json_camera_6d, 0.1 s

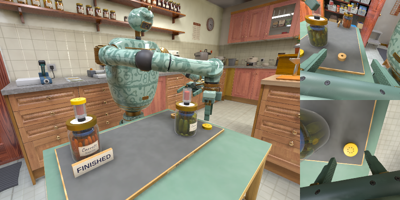R 274 70 641, 2 96 27, 52 -24 82, 70. L 223 -46 843, -77 42 -48, -60 -21 77, 110. Base. Camera 331, -2 -96 -28
{"right": {"position": [0.274, 0.070, 0.641], "rotation": [-0.856, -0.123, 0.503, 0.517, -0.243, 0.821], "gripper": 0.070}, "left": {"position": [0.223, -0.046, 0.843], "rotation": [-0.226, -0.882, -0.413, -0.602, -0.207, 0.772], "gripper": 0.110}, "base": [0.000, 0.000, 0.000]}

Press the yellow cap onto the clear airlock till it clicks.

{"right": {"position": [0.274, 0.075, 0.642], "rotation": [-0.876, -0.113, 0.468, 0.481, -0.248, 0.841], "gripper": 0.070}, "left": {"position": [0.223, -0.046, 0.843], "rotation": [-0.226, -0.882, -0.413, -0.601, -0.207, 0.772], "gripper": 0.110}, "base": [0.000, 0.000, 0.000]}
